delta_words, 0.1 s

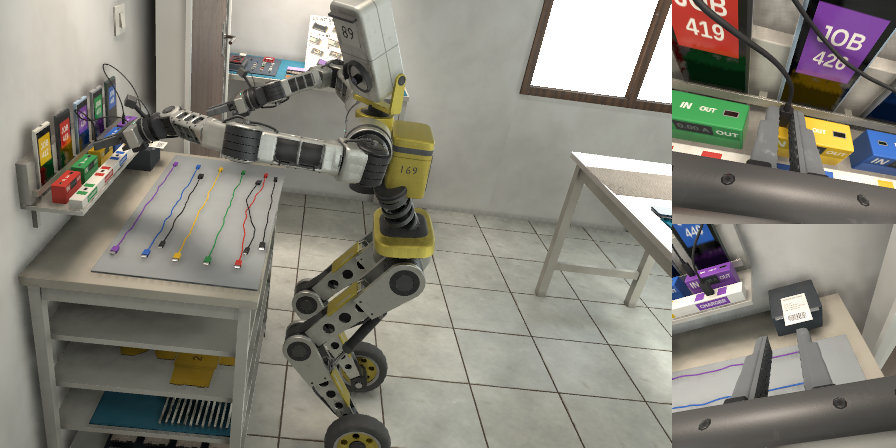R -321 574 1837, -90 42 3, 4 0 100, 26. L -537 579 1458, -91 42 1, 1 0 100, 11. Base. Camera 792, 6 45 89, 99 -13 0

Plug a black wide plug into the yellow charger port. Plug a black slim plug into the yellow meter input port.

R right 0 L up 1 open 11 B500500500
